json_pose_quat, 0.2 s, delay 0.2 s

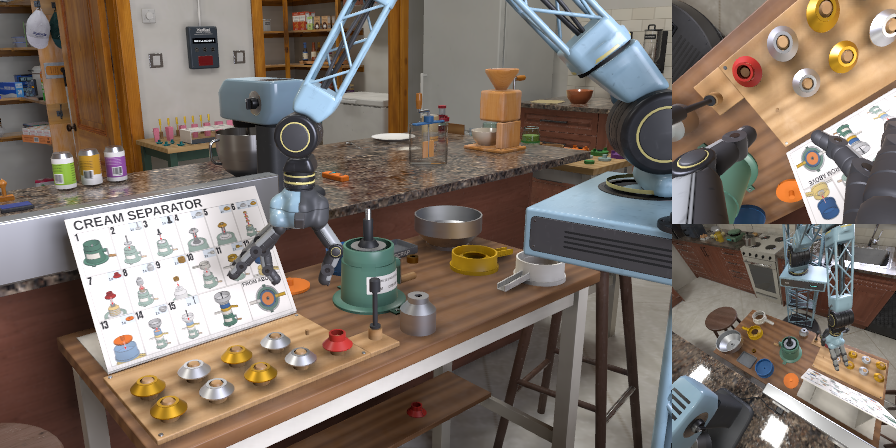R 586 340 129, 3 2 -100, 74 67 4, 73, tips 0 -49 176, 30 125 157, 0 47 178, -30 125 157. Base. Camera -263 1158 573, 65 -71 -28, -74 -67 -3
{"arm": {"position": [0.586, 0.340, 0.129], "rotation": [0.009, 0.405, 0.914, 0.018], "gripper": 0.073, "thumb": [0.000, -0.049, 0.176], "index": [0.030, 0.125, 0.157], "middle": [0.000, 0.047, 0.178], "ring": [-0.030, 0.125, 0.157]}, "base": [0.000, 0.000, 0.000]}

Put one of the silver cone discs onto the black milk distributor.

{"arm": {"position": [0.579, 0.411, 0.084], "rotation": [0.006, 0.489, 0.872, 0.016], "gripper": 0.074, "thumb": [0.000, -0.050, 0.176]}}
